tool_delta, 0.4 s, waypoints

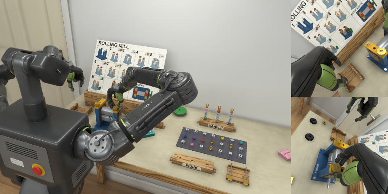R -131 662 1030, -1 100 0, -81 -1 58, 25, tips 15 27 124, 24 66 126, 6 67 125, -10 40 66, -21 39 59. L -334 609 1126, 0 100 -1, -57 -1 -82, 23, tips 15 -20 124, 15 -73 126, 6 -43 74, -10 -40 66, -21 -39 60. Base. Camera 821, 1 51 86, 100 -2 0

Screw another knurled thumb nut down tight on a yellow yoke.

R502497500500500500479t500510498i499491499m500493499r500500500l500500500 L500500500500500500501t500500500i500499500m500500500r500500500l500500500 B500500500
